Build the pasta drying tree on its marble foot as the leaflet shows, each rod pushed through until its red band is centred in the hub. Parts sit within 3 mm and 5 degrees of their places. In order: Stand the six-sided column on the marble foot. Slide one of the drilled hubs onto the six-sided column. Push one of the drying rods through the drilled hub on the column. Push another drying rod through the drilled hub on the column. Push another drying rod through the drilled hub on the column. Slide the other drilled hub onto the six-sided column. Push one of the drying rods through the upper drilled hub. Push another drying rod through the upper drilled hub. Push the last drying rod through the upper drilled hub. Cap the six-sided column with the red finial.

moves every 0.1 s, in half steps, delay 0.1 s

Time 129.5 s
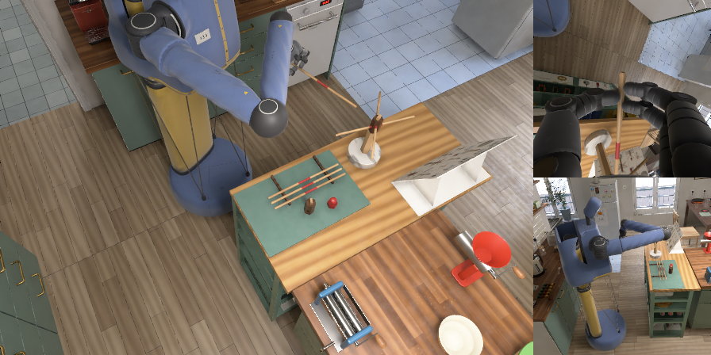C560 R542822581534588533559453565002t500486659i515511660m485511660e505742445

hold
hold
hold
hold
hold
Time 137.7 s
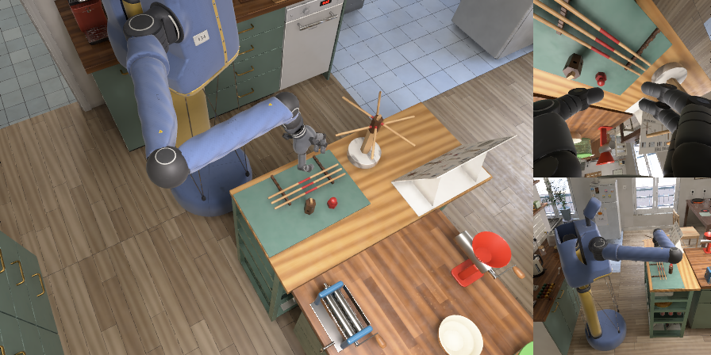C560 R555834465546589494543484589056t500460665i515539666m485539666e433744402

R453556412476496497500e421538483
R466554419480498498500e431540488
R481560433489500499500e448538494
R498556454494500500500
R511542475
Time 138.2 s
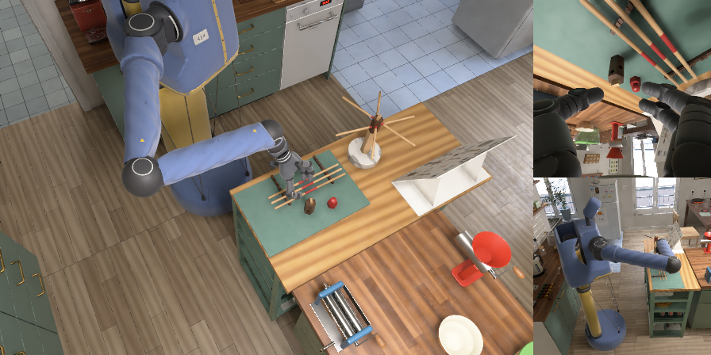C560 R545849442548585480540499592056t500460665i515539666m485539666e416752399

R513524494
R507508502499500498500
hold
hold
hold
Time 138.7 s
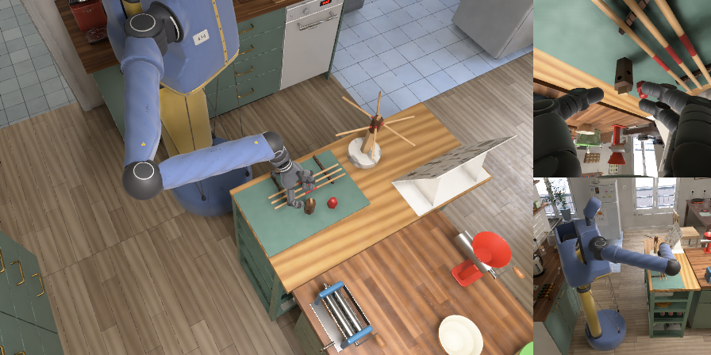C560 R547856438548585478540500592056t500460665i515539666m485539666e416756399

hold
hold
hold
R501496504
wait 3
R509512501
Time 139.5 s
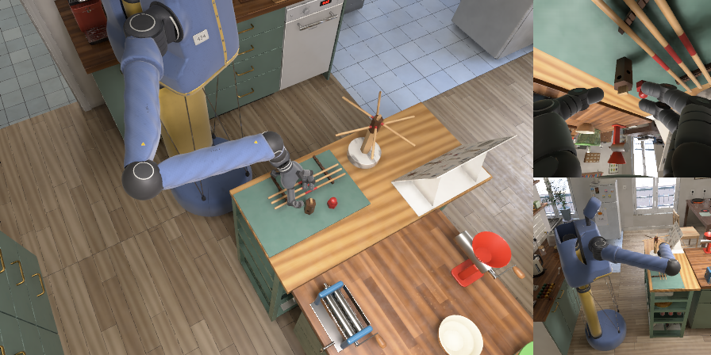C560 R547855438548585479540500592056t500460665i515539666m485539666e416756399

R516530499
R520542498
R520540496
R518536496e507522502
R515530495e507514502
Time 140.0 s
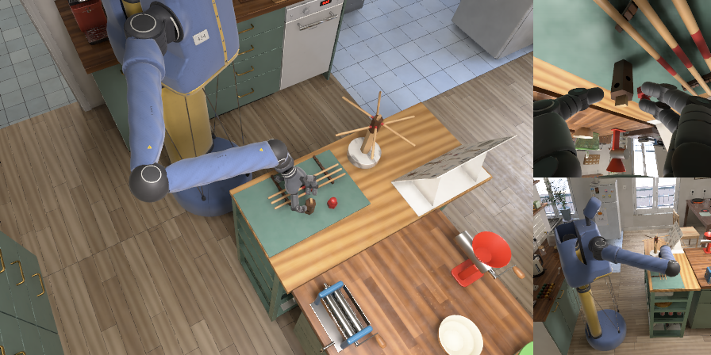C560 R552865437548585479540500592056t500460665i515539666m485539666e419761400

R514524498
R512520498
R508510499
hold
hold
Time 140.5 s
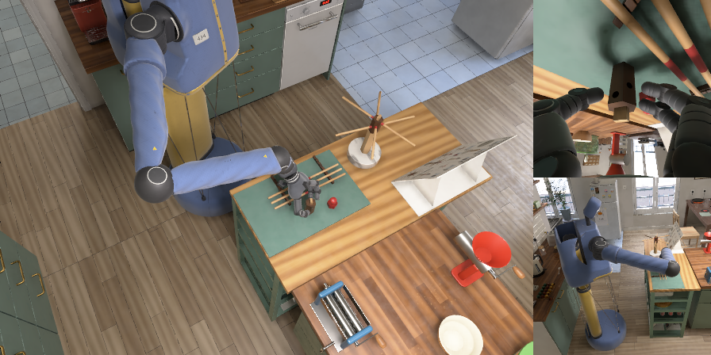C560 R555871436548585479540500592056t500460665i515539666m485539666e422764401

Rt500503497i500496494m500496494
Rt500512494i500488494m500488494
Ri500488495m500488495
Ri500490498m500490498
Rt500503499
Rt500493504i500499499m500499499
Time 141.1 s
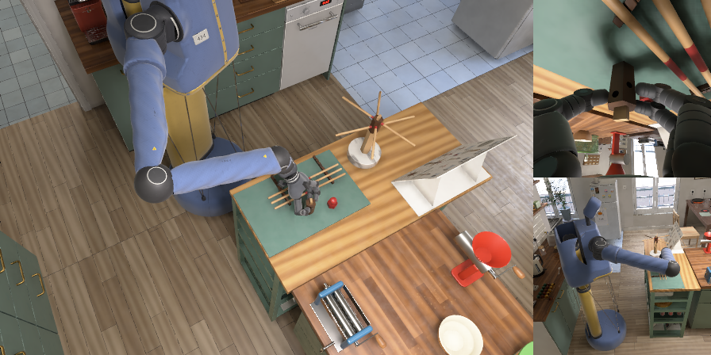C560 R555870436548585479540500592035t500470659i515527661m485527661e422764401

Rt500498503i500497498m500497498
Rt500504500i500495497m500495497
Rt500508495i500492497m500492497
R499486504
R499472504t500509493i500490498m500490498
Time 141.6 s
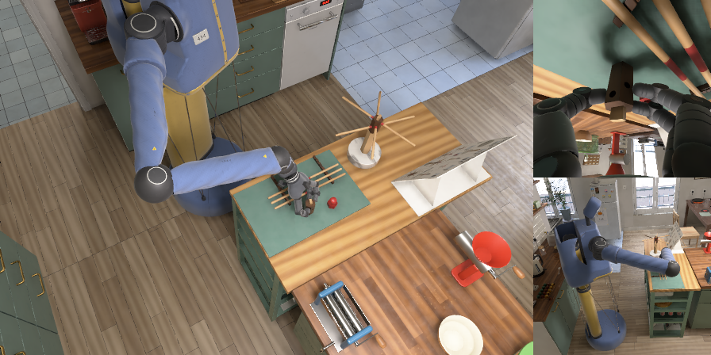C560 R555870436548585479540500592034t500468661i515524659m485524659e422764401

R499456503
R499450503t500509495
R501452504t500509497m500492498
R501460504500500500500t500509497e497478497
R501476502
